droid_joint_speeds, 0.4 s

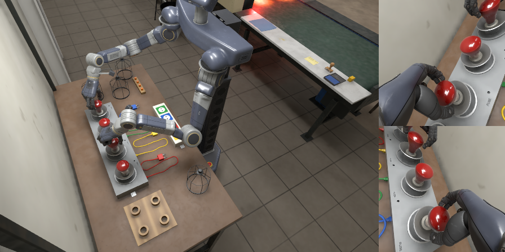R joints 40 57 -66 79 64 -69 -21, 575 -145 147, 0 -1 -100, 68 73 -1, 62, tips 15 9 125, 24 85 126, 7 85 126, -10 41 65, -21 40 59. L joints 33 44 -48 85 42 -77 -11, 576 147 146, 0 0 -100, -84 55 1, 62, tips 15 -8 125, 24 -85 125, 6 -85 125, -10 -40 65, -21 -39 59. Torso joints 627. Base. Camera 610 877 1117, -34 -52 -78, -88 48 6

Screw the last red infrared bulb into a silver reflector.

[-0.53, 0.40, 0.20, -1.17, 0.99, -0.79, -2.29, 0.36, 0.000, 0.000, 0.000, 0.000, 0.000, 0.000, 0.000, 0.000, 0.000, 0.000, -0.002, 0.002, 0.001, -0.003, 0.004, -0.44, -0.12, 0.00, 0.19, -1.41, -0.50, 2.15, 0.36, 0.000, 0.000, 0.000, 0.000, 0.000, 0.000, 0.000, 0.000, 0.000, 0.000, 0.000, 0.000, 0.000, 0.000, 0.000, 0.000, 0.000, 0.000, 0.000]
